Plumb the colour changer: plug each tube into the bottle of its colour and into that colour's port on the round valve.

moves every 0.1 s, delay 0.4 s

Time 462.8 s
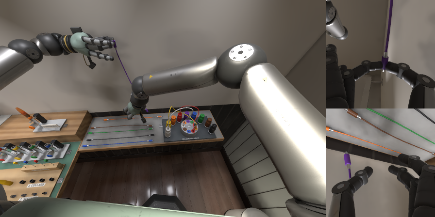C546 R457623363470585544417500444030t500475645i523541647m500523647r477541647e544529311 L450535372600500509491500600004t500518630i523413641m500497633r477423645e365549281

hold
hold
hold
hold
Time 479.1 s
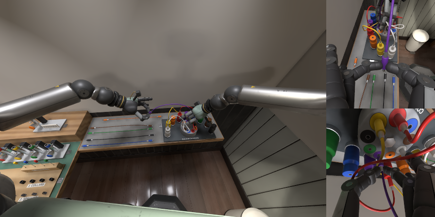C546 R541638365461586532423488437000t500492644i523555652m500509647r477558650e617544292 L480614351577563514514505401004t500518630i523413641m500497633r477423645e369561289

hold
R500504499
R499508499
R500513499r500495500
R500517499
R501518499r500495500
R502519498m500484493r500495500
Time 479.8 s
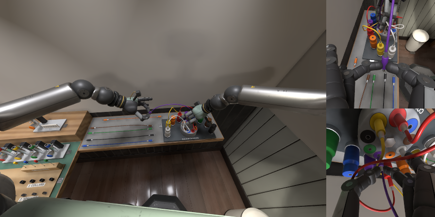C546 R541639365460586532423488437000t500493644i523555652m500509647r477557650e617544292 L480614351577563514514505401004t500518630i523413641m500497633r477423645e369561289

R502519498r500496499
R502518498r500496499
R501511498
R500506497r500496499e498499502
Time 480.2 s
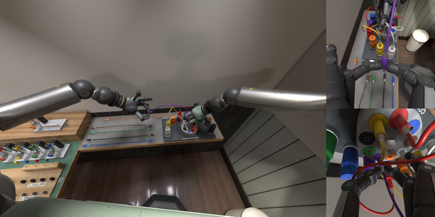C546 R541640366460586532423488437000t500494642i523555652m500510647r477553650e617546294 L480614352577563515514506401004t500518630i523413641m500497633r477423645e370562290

R500503498m500486495r500495499e498497502
R499501498m500489496
R499501498r500496499
Rr500496499
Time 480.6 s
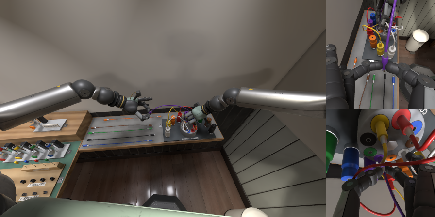C546 R541641366459586532424487437000t500496642i523557651m500512647r477548649e617546294 L480614352577563514514505401004t500518630i523413641m500497633r477423645e370562290

Rm500488496r500496499
hold
Rt500492502i500505497m500507500r500501499
Rt500489500m500505499
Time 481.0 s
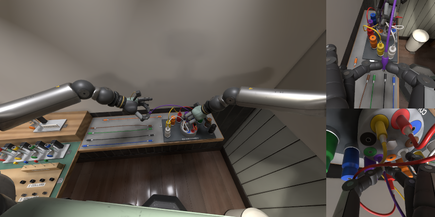C546 R541641365460586531423488437000t500496642i523556652m500513647r477541648e616545293 L480614351577563514514505401004t500518630i523413641m500497633r477423645e369561289

Rt500491499m500505499
Rt500492498i500505497m500507500
Rt500488501i500504497m500505501
Rt500487503i500501498
Rt500490503i500497499m500502500
Rt500495502i500495500
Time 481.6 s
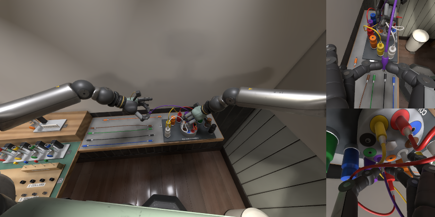C546 R541642365461586531423488437011t500489642i523560649m500517647r477540647e616545293 L480614351577563514514505401004t500518630i523413641m500497633r477423645e369561288

Ri500495500
hold
Ri500498500
hold
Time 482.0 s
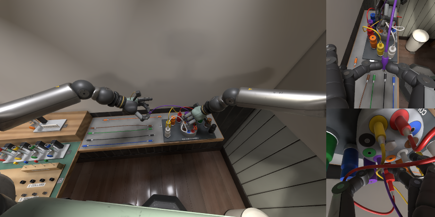C546 R541642365461586532423488437027t500477644i523561647m500522647r477541647e616545293 L480614351577563514514505401004t500518630i523413641m500497633r477423645e369561288

hold
R504488496
R508476493
R513465489500501501500
R518460484
R521455482499502501500e519479473
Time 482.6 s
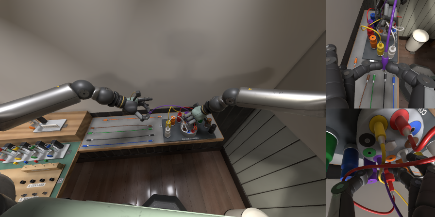C546 R541642365461586532423488437029t500476644i523556647m500523647r477541647e616545293 L480614351577563514514505401004t500518630i523413641m500497633r477423645e369561288

R522453481499502502500e518480471
R520453481499503502500
R516454480498504502500
R504458475497507504500
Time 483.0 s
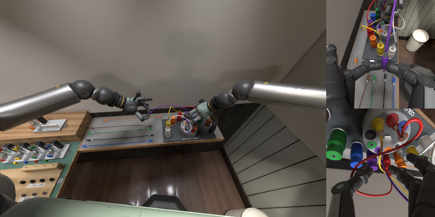C546 R546628361460586532422487438029t500476644i523556647m500523647r477541647e623540285 L480614351577563514514505401004t500518630i523413641m500497633r477423645e369561288

R489461471497511507500
R473471470496515509500
R461481471495516511500e498493499
R454488474494517511500
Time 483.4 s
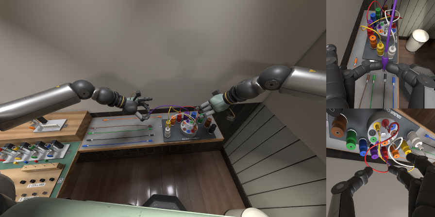C546 R554608353459585533420484442029t500476644i523556647m500523647r477541647e631533271 L480614351577563514514505401004t500518630i523413641m500497633r477423645e369561289

R452492478495516510500
R449496482495515510500
R449498487495515510500e473486534
R448501492496514509500e465484539
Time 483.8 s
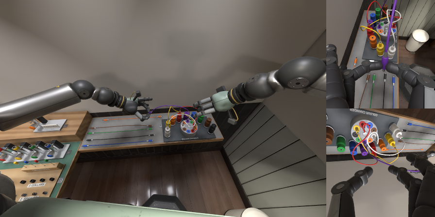C546 R544595341455582537413470461029t500476644i523556647m500523647r477541647e633530265 L480614351577563514514505401004t500518630i523413641m500497633r477423645e369562289

R447503495497513509500e458486541
R446505496496513509500
R448505498496513508500
R456506506497510506500
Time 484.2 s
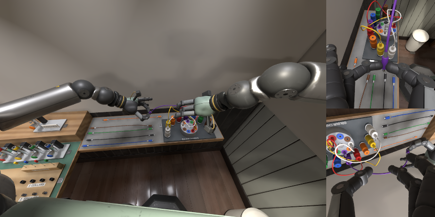C546 R522593333453578542412455485029t500476644i523556647m500523647r477541647e625525276 L480614352577563514514505401004t500518630i523413641m500497633r477423645e369561289

R466508516498508505500
R479511524e479511517
R491512526e490514511
R495512520501500501500e495513508
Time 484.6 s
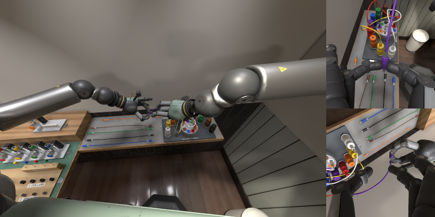C546 R499595332453574547417444505029t500476644i523556647m500523647r477541647e605519294 L480614351577563514514505401004t500518630i523413641m500497633r477423645e370561289

R495510512
R497506505
hold
hold
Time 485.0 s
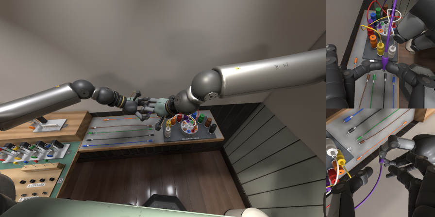C546 R488600342453574549420441512029t500476644i523556647m500523647r477541647e594523302 L480614351577563514514505401004t500518630i523413641m500497633r477423645e370561289

hold
R501499499
L501499499
Ri500486500
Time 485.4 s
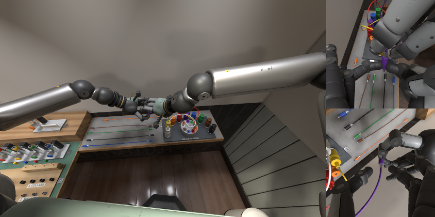C546 R487603345453573549420440511029t500476644i523556647m500523647r477541647e592525304 L480614351577563514514505401004t500518630i523413641m500497633r477423645e370561288

hold
Ri500488500
hold
hold
hold
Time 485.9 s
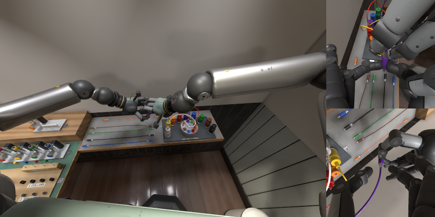C546 R486603345452573549421440511029t500476644i523553647m500523647r477541647e592525304 L480614351577563514514505401004t500518630i523413641m500497633r477423645e370561288

Ri500499500
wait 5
R502499498
hold
hold
hold
R498501502498499500500
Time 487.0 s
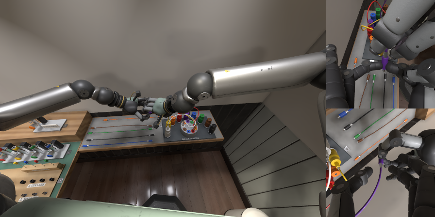C546 R487603345452573549420440511029t500475644i523541647m500523647r477541647e592525304 L480614351577563514514505401004t500518630i523413641m500497633r477423645e370561288

R495504506496499500500
R494507507496499500500
R495507506497499500500
R498504504
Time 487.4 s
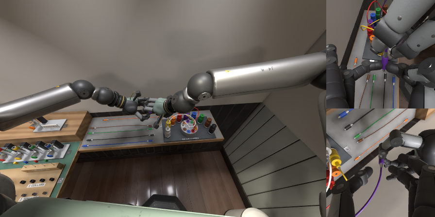C546 R487603345452573549420440511029t500475644i523541647m500523647r477541647e592525304 L480614351577563514514505401004t500518630i523413641m500497633r477423645e370561288

R499502502
hold
R501500499
hold
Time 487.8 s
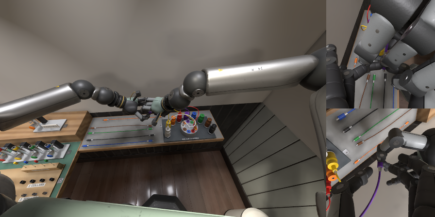C546 R484606348452576544420441513029t500475644i523541647m500523647r477541647e590528306 L480614351577563514514505401004t500518630i523413641m500497633r477423645e370561288

hold
R501500499501500500500
R501500499503501499500
hold
R500499499501500500500
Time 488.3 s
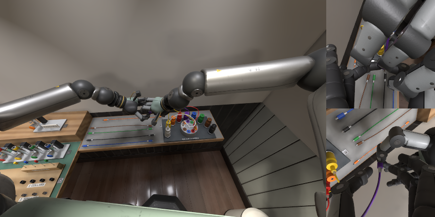C546 R484607349452576544420441513029t500475644i523541647m500523647r477541647e590528306 L480614351577563514514505401004t500518630i523413641m500497633r477423645e370561288

hold
hold
Rt500508501i500493500m500491500
Rt500515501m500490500
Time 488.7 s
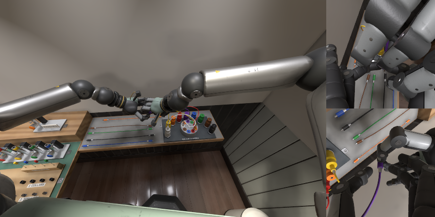C546 R484607349453575547420442512029t500475644i523541647m500523647r477541647e589528307 L480614351577563514514505401004t500518630i523413641m500497633r477423645e370561288

Rt500514500m500489499
Rm500489498
hold
Rt500507499m500493499
Rt500509498m500490498
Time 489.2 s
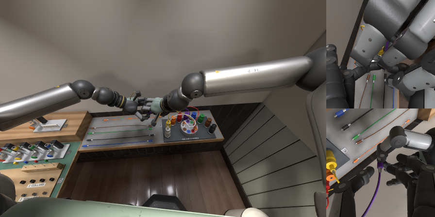C546 R484607349453575546420441512018t500481645i523537647m500517647r477541647e589528307 L480614351577563514514505401004t500518630i523413641m500497633r477423645e370561288

Rt500511497m500487496
Rt500512496m500485494
Rt500513494m500483492
Rt500514492
Rt500514491
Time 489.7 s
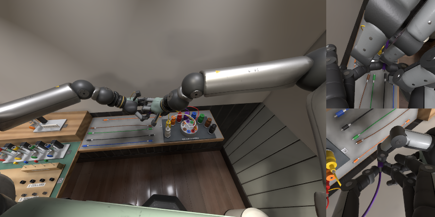C546 R484607349453575547420442512003t500489646i523535647m500510647r477541647e589528307 L480614351577563514514505401004t500518630i523413641m500497633r477423645e370561288

Rt500504498i500527501m500495498r500526500
Rt500509497i500564485m500488495r500558485
Rt500515494i500553488m500480490r500547489 Lm500530471
Rt500517492i500526492m500477488r500524493
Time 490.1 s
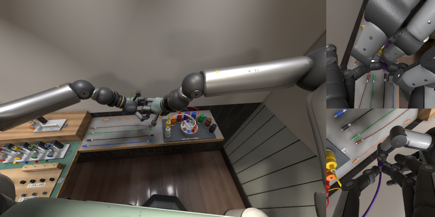C546 R484607349453575547420441512002t500490645i523535647m500509647r477541647e589528307 L480614351577563514514505401004t500518630i523413641m500497633r477423645e370561288

Rt500510496i500505498m500481492r500516494 L503499497500500500500
Rt500508496i500505498m500481492r500516493 L504500497
Rt500509496i500506497m500480491r500517492
Rt500510495i500507496m500479490r500518492
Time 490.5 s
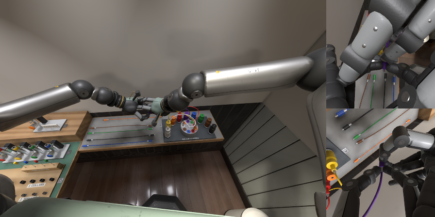C546 R484607349453575547420442513002t500493645i523582643m500512648r477571647e589529306 L479614352577562515515505401003t500518630i523411640m500497633r477423645e369561288

Rt500511495m500477490
Rm500476489
Rt500512494i500506497m500475488r500517492
Rt500513493m500474487r500516492
Rt500514493i500505498m500473486
Ri500504498m500472485r500515493
Rt500515492i500503498m500471485r500514494
Rt500516492m500470484
Rt500517491i500502499m500469483r500513495
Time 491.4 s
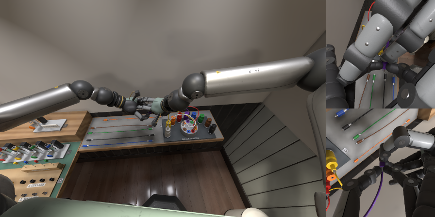C546 R484607349453575547420441512001t500493645i523581643m500512648r477570648e589529306 L479614352577562515515504401003t500518630i523411640m500497633r477423645e369562288

Rm500468482r500512495
Rt500518490i500501500m500467481
Rt500519489i500500499m500466480r500511495
Rt500520489i500499500m500465479r500510496
Ri500494502m500464479r500503498
Rr500493501
Ri500487505r500491502
Ri500486505m500465479r500490502
Rt500520488i500486504r500491501
